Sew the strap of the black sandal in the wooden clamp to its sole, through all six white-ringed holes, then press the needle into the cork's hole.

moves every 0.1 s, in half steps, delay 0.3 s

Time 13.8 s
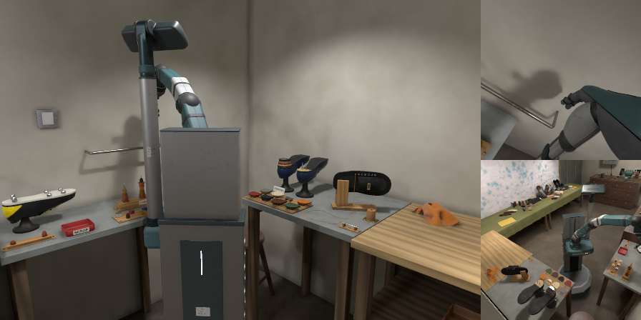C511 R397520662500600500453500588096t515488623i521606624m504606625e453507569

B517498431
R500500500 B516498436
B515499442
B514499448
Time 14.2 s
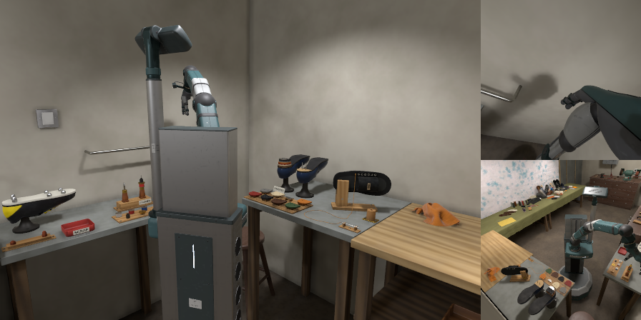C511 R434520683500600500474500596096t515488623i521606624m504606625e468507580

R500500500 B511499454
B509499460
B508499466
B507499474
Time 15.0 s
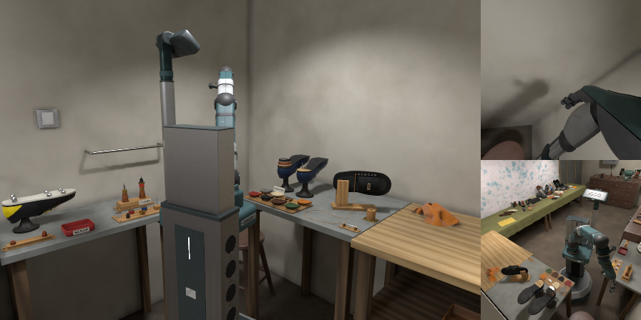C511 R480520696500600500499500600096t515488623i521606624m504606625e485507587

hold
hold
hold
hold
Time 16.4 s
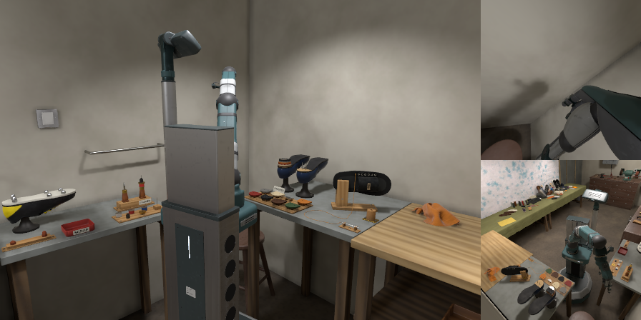C511 R481520696500600500500500600071t515488623i516604624m506544579e486507587

R505502492499504502500t500512501i500489501m500500499
R514502483498510506500i500489501
R526504467497518508500t500512501i500487497
R536508454495524511500t500507499i500487488
R543510444496528514500t500504497i500486483
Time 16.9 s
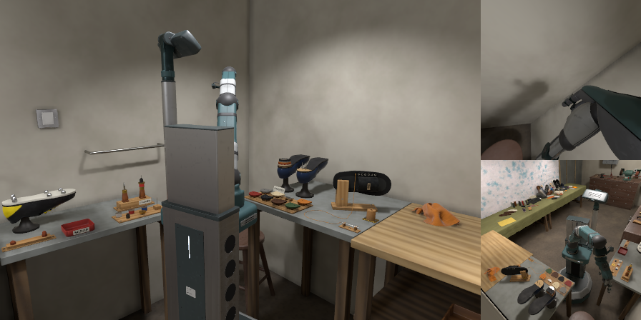C511 R482520695499600499501501600062t515493624i516597625m506543574e486506585

R548510440495532516500t500506493i501490487
R549510439495534516500t500511485i501490494
R550510437493534515500t500510485i501490499
R550510437493534515500t501510489i502488500
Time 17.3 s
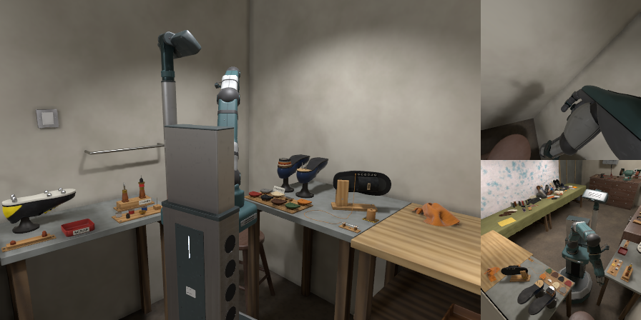C511 R489522686490599498519504598041t515505624i516578611m506543574e488499573

R550510437496534514500t501509495i501495500
R552512438496536514500t501510498i500494500
R553510436494536513500t501510499
R553510436494534513500t501508500i500496500
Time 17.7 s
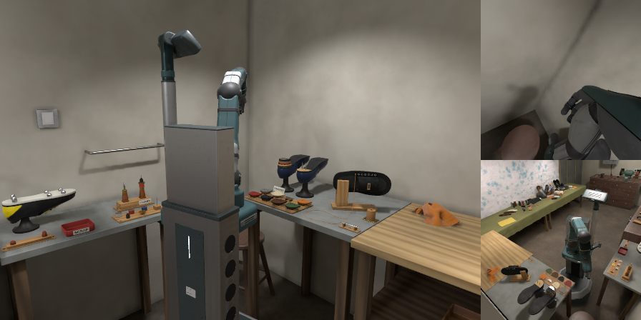C511 R498524673478598498541511590021t516518608i518566608m506543574e489495560

R550512437495534511500t500502499i501496498
R551512435497536512500t500496500i500499500
R551512435497536512500t500501500
R551512435495536511500i500501500
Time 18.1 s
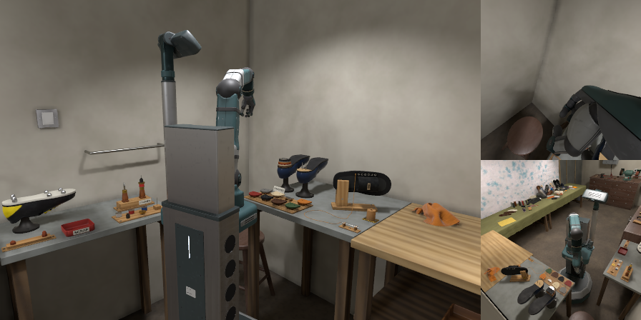C511 R508526660469595502561519577008t517530607i518562608m506543574e489493550

R551510435495536511500t500504500
R552510434496536509500t501503498i501496498
R552510434496536509500t501510495i502490495m500500497
R552512434496536509500t500501500i499500500m500501500
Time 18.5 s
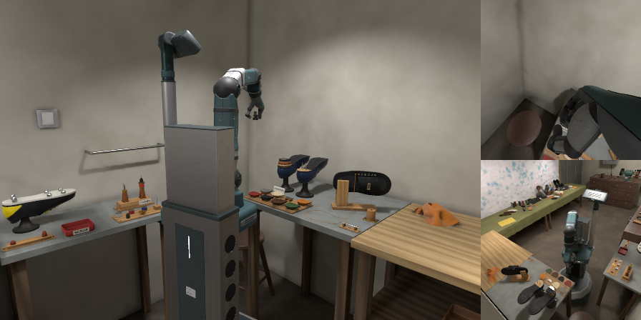C511 R517529648462592509577526558007t517530607i518561608m506543574e487493541

R551512435496536509500i499504502m500500501
R549512434497536508500
R550510433497536508500
R550510433497538508500
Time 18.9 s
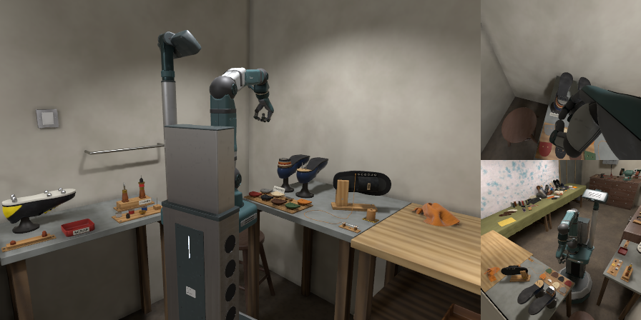C511 R527531635458589518587534536000t518535604i519557606m506544573e483493534

R550512433497538508500i500501500
R550512433497538508500
R550510433497536508500
R549512431497536508500
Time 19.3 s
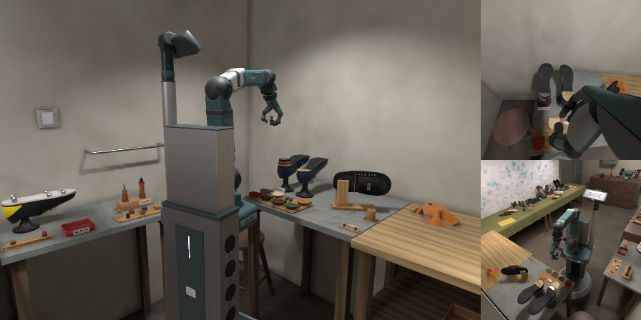C511 R536533623459587528591540512004t517533606i518560608m506543574e479494531

R549512431497538508500
R549512431497538508500
R549510431497538508500
R549510431498538506500
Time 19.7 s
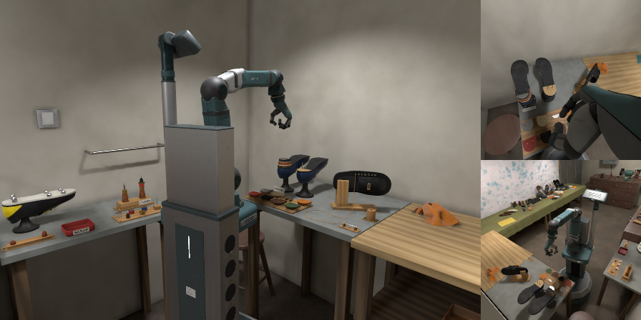C511 R546535610462585538588545487005t517533606i518561608m506543574e475494530

R550510430498538506500
R550512430498538506500
R549512431500538507500
R547512430500538507500
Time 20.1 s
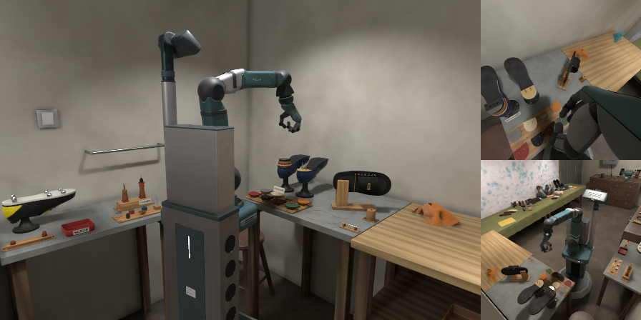C511 R555538598469583547579550464005t517533606i518561608m506543574e473494532

R546512432500536507500
R546512432500538507500
R546512432500538507500
R546510432500538507500
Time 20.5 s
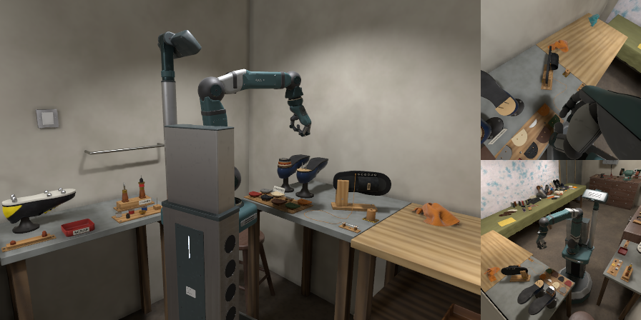C511 R565540585478582554563554444005t517533606i518561608m506543574e475494535

R546510432500538507500
R544512431500538507500
R543512433501538506500
R542512434501538506500
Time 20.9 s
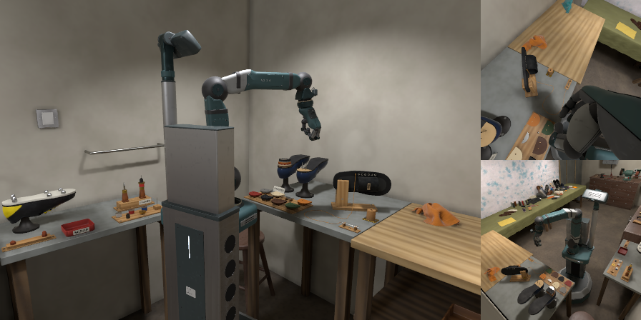C511 R574542572489580558543557430005t517533606i518561608m506543574e479493538

R544512435503538507500
R544512435503538507500
R544510435503538507500
R541510436503538507500
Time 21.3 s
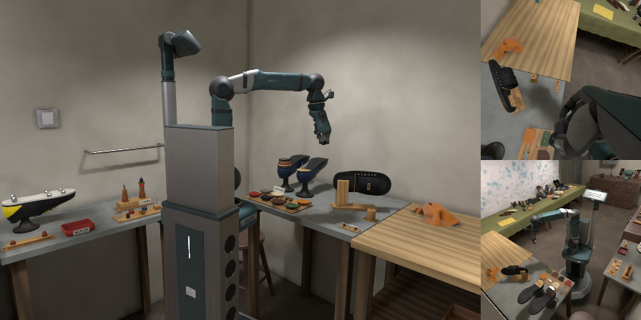C511 R584544559502579561520559422005t517533606i518561608m506543574e486493540

R541510436503540507500
R543512437501540506500
R542512439501538506500
R539512442501536506500
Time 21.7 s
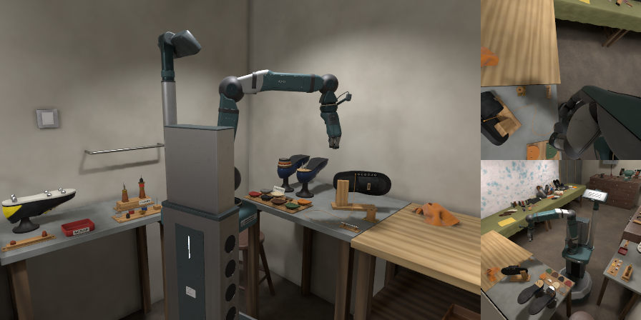C511 R593547547514579560495561421005t517533606i518561608m506543574e496493540

R539510447501534506500
R531508456502528504500
R522506469501520503500
R511502483500512500500
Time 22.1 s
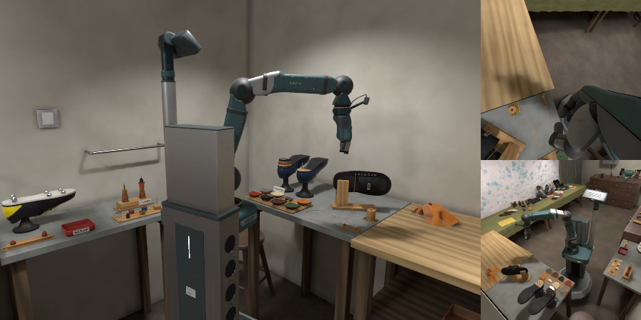C511 R602549534526579555471561426005t517533606i518561608m506543574e506495538

R504500493
R501500498
hold
hold
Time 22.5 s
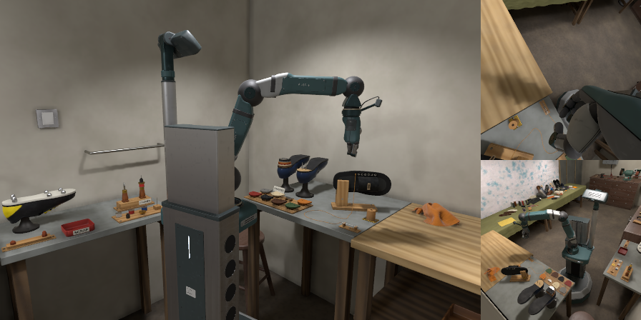C511 R607550528532579552461561431005t517533606i518561608m506543574e510496537

R499516502501502503500
R499536502501504506500
R501560503502506508500
R500576504501506510500
R497592505502508511500
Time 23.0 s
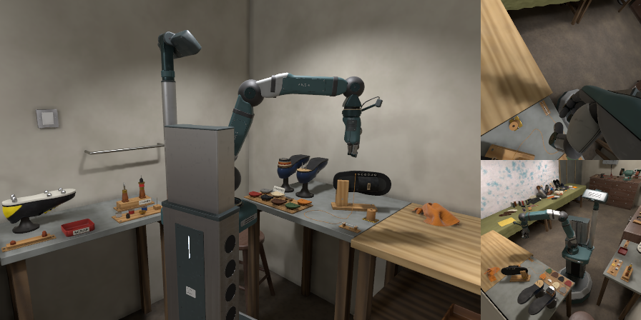C511 R607552528531580552460560431005t517533606i518561608m506543574e511497536

R497600505501510513500
R498602506501510513500
R498602506501510513500
R498602506500510512500
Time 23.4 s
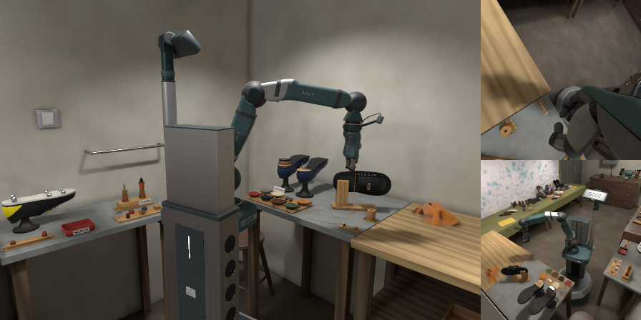C511 R606569529528581551452558434005t517533606i518561608m506543574e516498536

R498602506500510512500
R500594504500510512500
R500584504500508512500
R498562503499506509500
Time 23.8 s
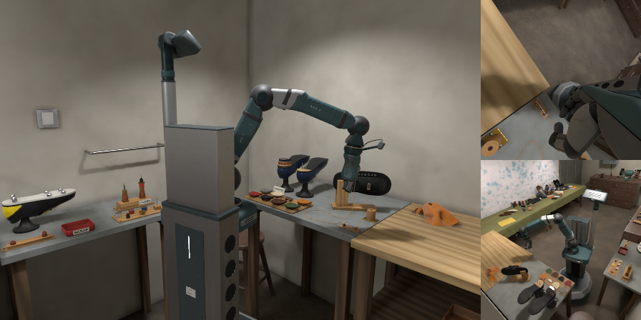C511 R606590530524584549442553438005t517533606i518561608m506543574e525502535

R498542503500504504500
R499520502
hold
hold
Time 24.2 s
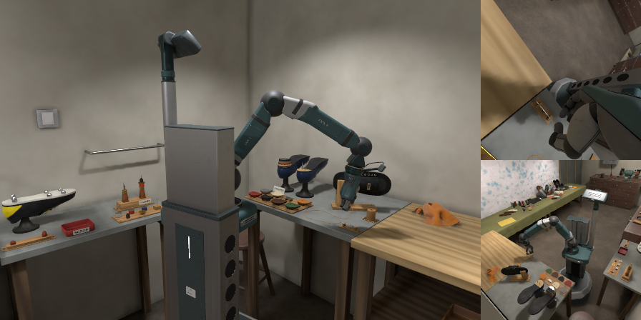C511 R606606531521585548435549441005t517533606i518561608m506543574e532506535

R500500500
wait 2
R497518501
R496536502
R493554503500502500500
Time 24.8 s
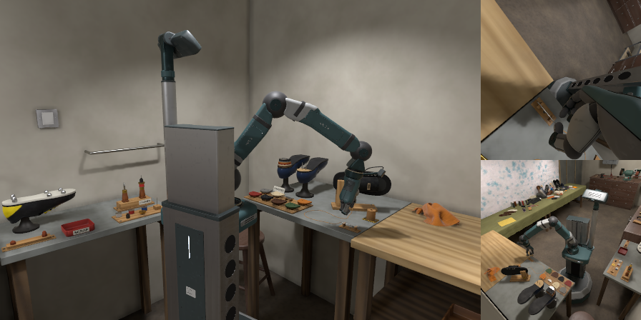C511 R606608531521586548435548441005t517533606i518561608m506543574e532507535

R493560503
R493554503
R499542502500500500500
R499528502
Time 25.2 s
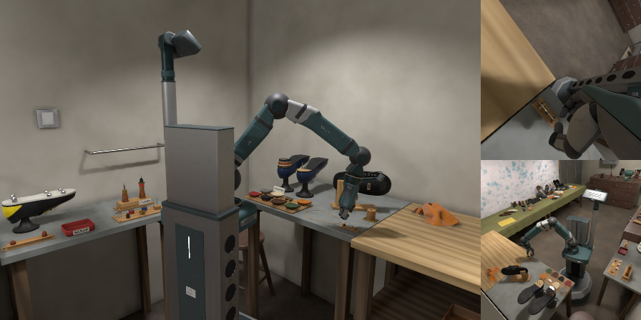C511 R605616531521586547435548442005t517533606i518561608m506543574e536509535

R499520502
hold
R500504500
hold
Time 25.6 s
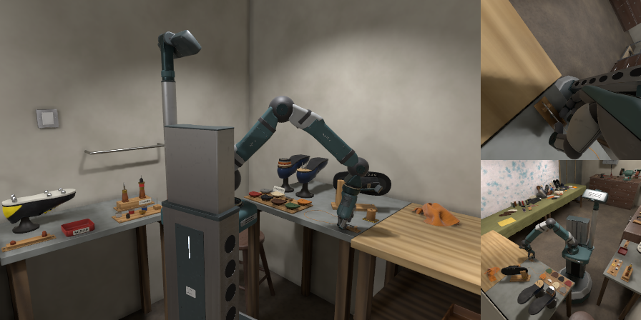C511 R604624532521586547435548442005t517533606i518561608m506543574e539511534

Ri499501501
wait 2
R499502497t500504500i500496501
R499500497
Rt500504500i500496500
Ri501495500
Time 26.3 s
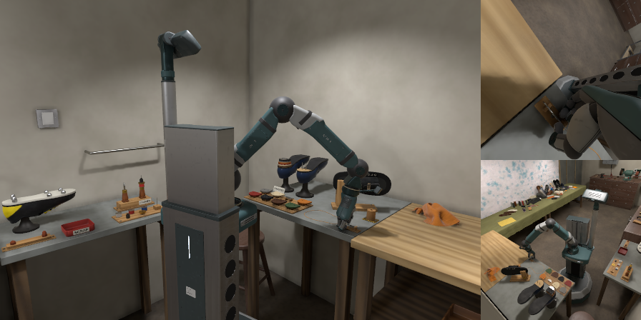C511 R604624532521586547435548442004t517533606i518560607m506543574e539511534

Rt500502500i501495500
Rt500499500i501495500
Rt500499499i500500499m500500499
Rt501501498i500499497m500500497
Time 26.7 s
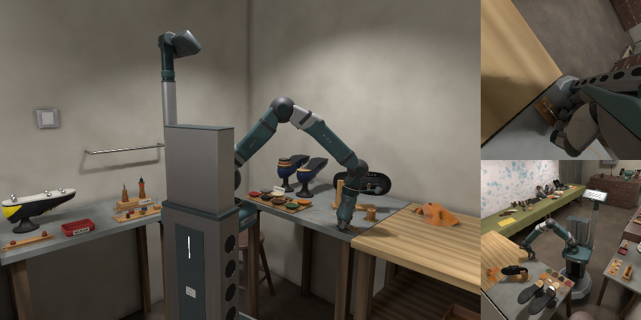C511 R604624532521586547435548442000t517537606i519555608m506543574e539511534

R500500500499504494500t501506498i501495497
R500498500498506489500m500500497
R497498501496510483500m500500497
R497500501495512478500m500500497
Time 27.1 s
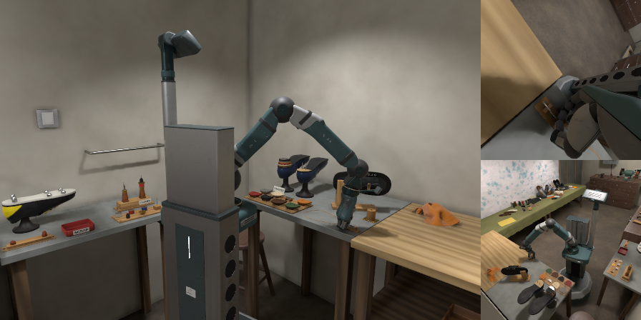C511 R604624532521586547435548442000t518537605i519552606m506543572e538511534

R498500503495512475500t500505498m500500497
R499500502496510476500i500496497m500500497
R499498502498508485500i500495497m500500497
R498496499498506492500
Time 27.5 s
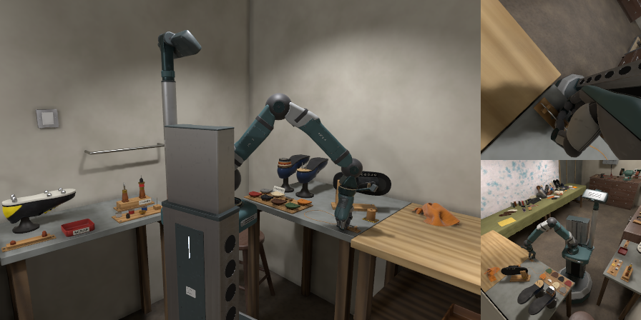C511 R604624531536583543437555445000t518539605i520551607m506544569e533507535

R500484500m500500497
R500472500
R500464500500500500500
R500468500m500501499
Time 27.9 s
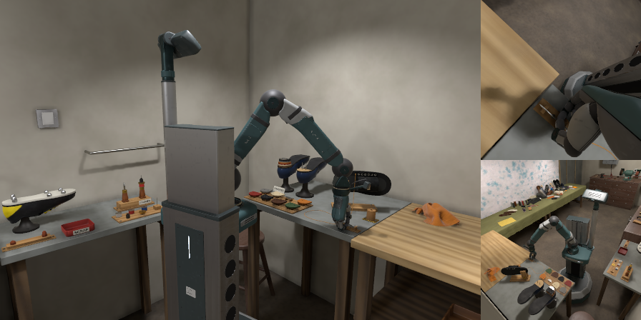C511 R605623532546579539441561447000t517539606i519551607m506544565e529505536

R500480500
hold
hold
hold
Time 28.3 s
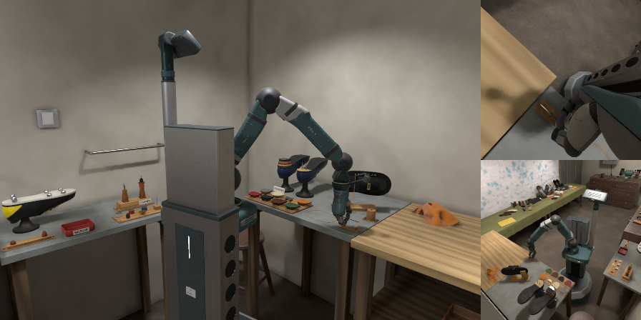C511 R604617532546579539441561448000t517539606i519551607m506544563e526503536

R499496502
R500488500e499488502
R500476500e500476500
R500464500e500462500
R500456500e497456501
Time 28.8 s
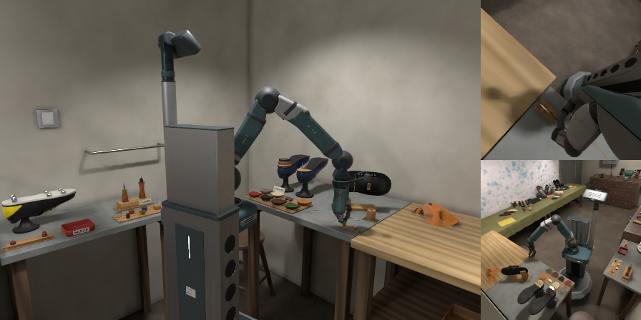C511 R604616532546579539440561447000t517539606i519551607m506545563e525502536

R500446500e494452501
R500446500e494452501
R500452500e497454501
R500456500e500456500
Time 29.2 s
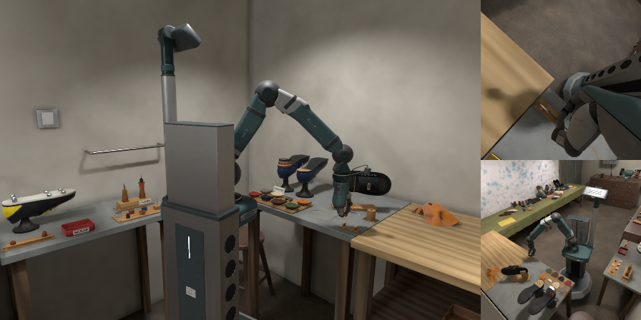C511 R604608532546579539441561447000t517539606i519551607m506545563e525493536

R500456500e500456500
R500458500e500456500
R500460500e500458500
R500462500e502458501
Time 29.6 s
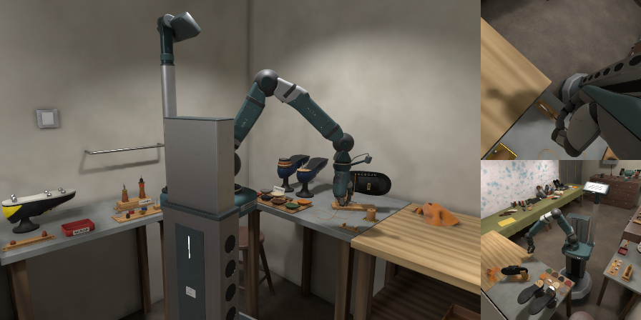C511 R604597532546579539440561447000t517539606i519551607m506545563e524484536

R500456500e500456500
R500456500e500456500
R500458500e500458500
R500460500e500458500
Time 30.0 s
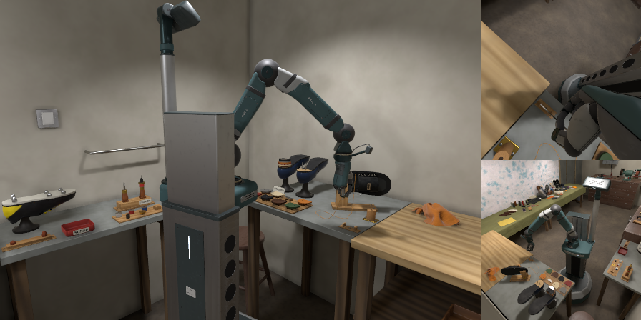C511 R604589532546579539440561447000t517539606i519551607m506545563e524475536

R500458500e500458500
R500458500e500458500
R500460500e502458501
R500470500e507460500
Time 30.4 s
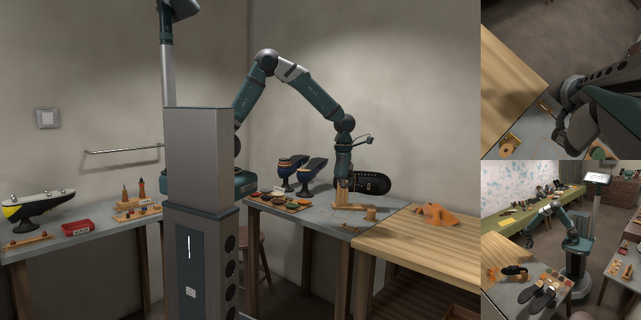C511 R604580532546579539440561447000t517539606i519551607m506545563e524466536

R500482500e507472500
Rt501504499i501494496
hold
hold
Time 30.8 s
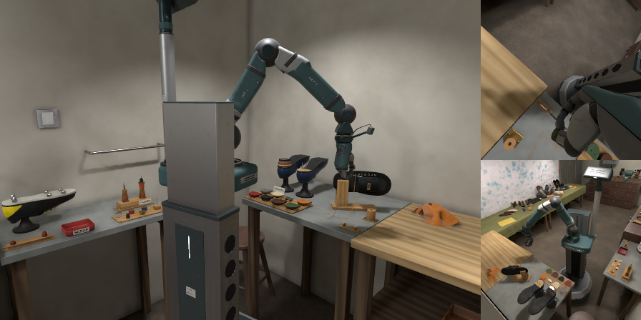C511 R604573532546579539441561447000t517539606i519551607m506545563e526459536

hold
hold
R503500502499494497500
R506502506499486494500
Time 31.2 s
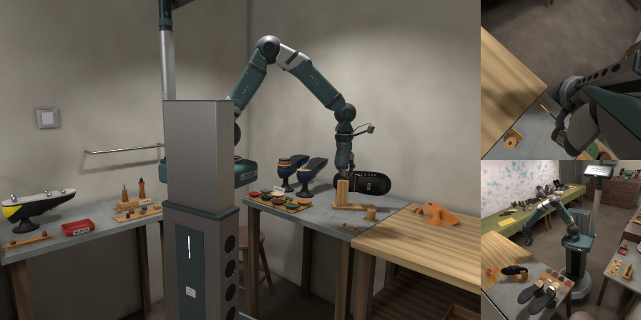C511 R604573532546579539440561447000t518539606i519551608m506545563e526459536

R510506511500478493500
R514508516498472492500
R517510518497466491500
R517510518496464488500
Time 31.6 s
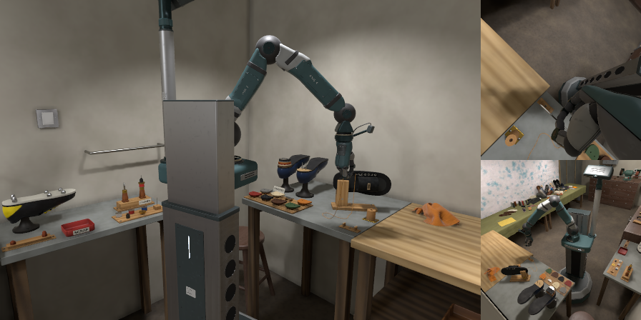C511 R606573533545578543447562442000t518539606i519551608m506545563e526459536

R517510518496464488500
R517510518495464490500
R519510519495464490500
R519510519493464488500
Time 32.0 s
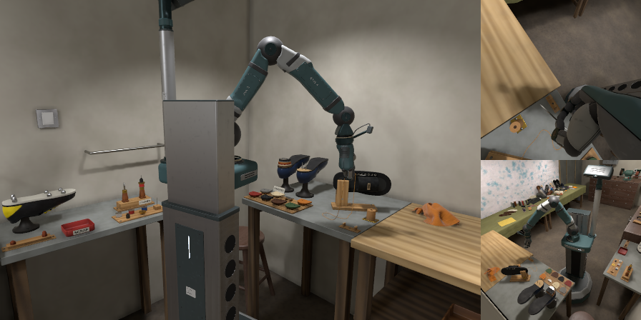C511 R609575537539576552468564430000t518539606i519551608m506545563e527460537

R519510519493464488500
R518510521493464488500
R518510521491464487500
R518510521491464487500
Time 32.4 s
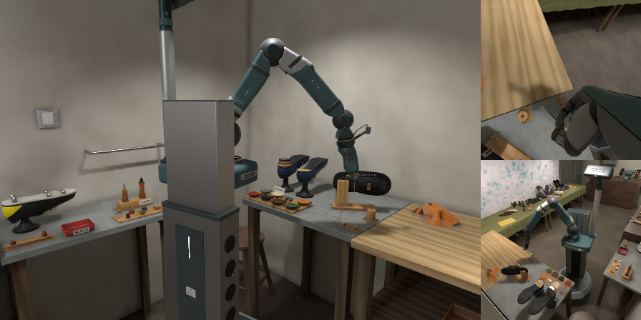C511 R612577541530576558492562422000t518539606i519551608m506545563e530461538

R518508521490466489500
R518508521490466489500
R518510521489464488500
R518510521489464488500
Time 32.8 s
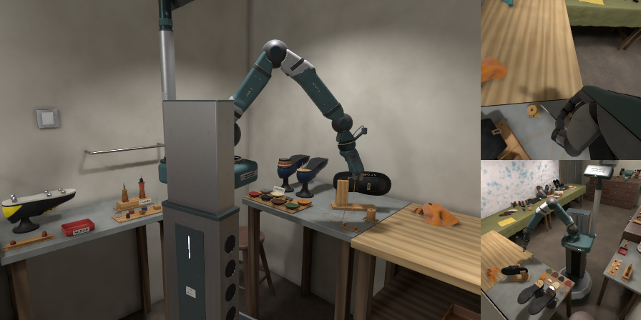C511 R615580545522577560518557420000t518539606i519551608m506545563e532462539

R519508522489466488500
R519508522489466488500
R516510522489466488500
R516510522489466488500
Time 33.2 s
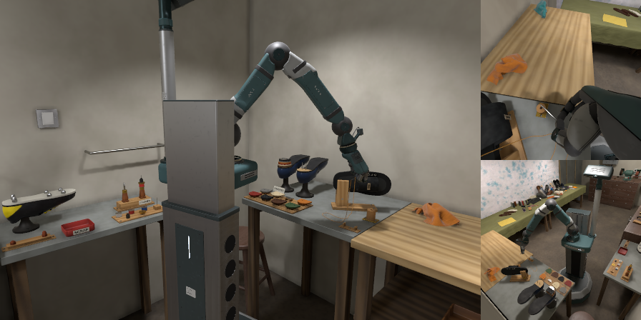C511 R619582550513581558542548423000t518539606i519551608m506545563e534464540

R516508522487468487500
R518510524486468489500
R518510524486466489500
R517508525484468488500
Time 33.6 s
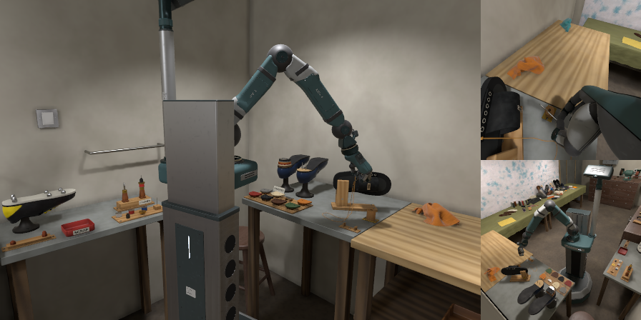C511 R622584554507585553564537432000t518539606i519551608m506545563e537466542

R514508530487468487500
R512510534487468487500
R511510538487470487500
R510508540489472488500
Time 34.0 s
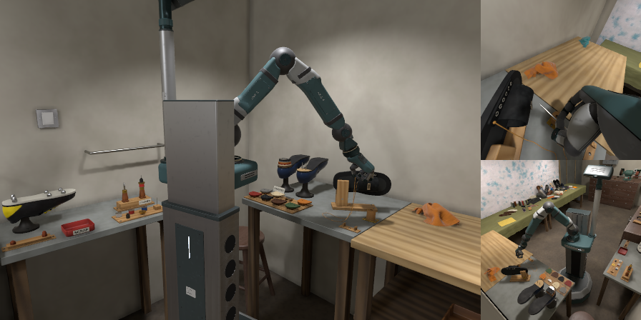C511 R625586559502589545581525446000t518539606i519551608m506545563e540468544

R506506535491478492500
R504504524494486494500
R501502513
hold
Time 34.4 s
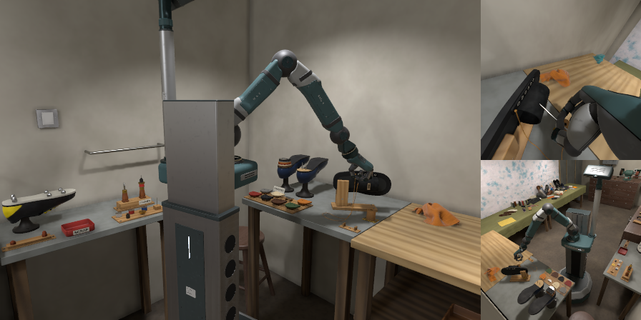C511 R627588566501593537591514462000t518539606i519551608m506545563e541470547

R501500503500500500500
hold
hold
Rt501503499i502494495
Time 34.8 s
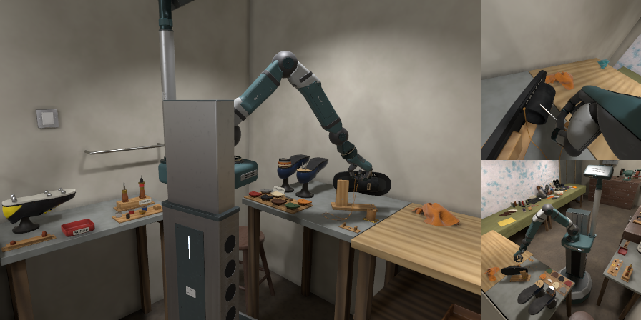C511 R627588567502593537593512464000t518539606i519551608m506545563e542470548

hold
hold
hold
hold
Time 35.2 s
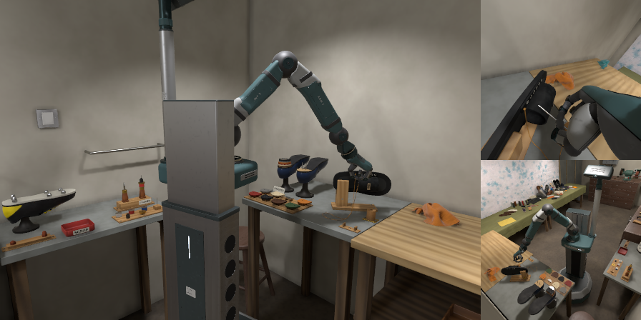C511 R627588568502593537593512464000t518539606i524550607m506545563e542470548

hold
hold
hold
hold
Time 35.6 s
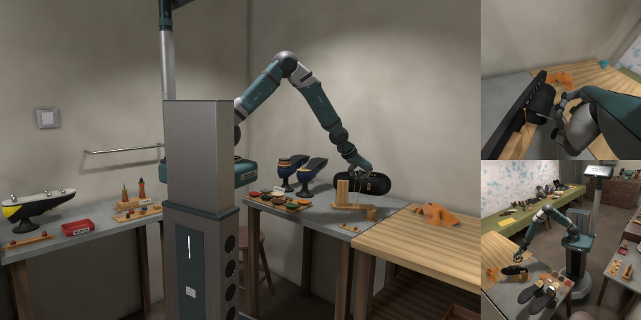C511 R627588568502593537593512464000t518539606i524549607m506545563e542470548

hold
hold
hold
hold
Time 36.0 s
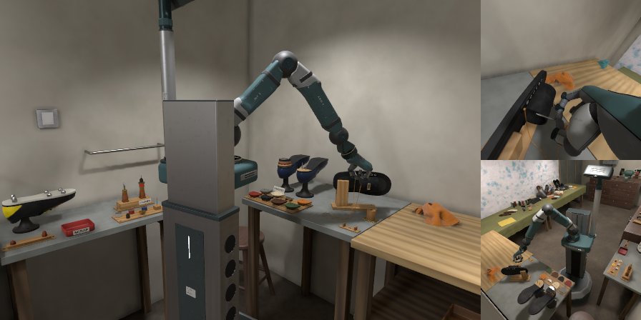C511 R627588568502593537593512464000t518539606i524549607m506545563e542470548

hold
Rt501504498
hold
hold
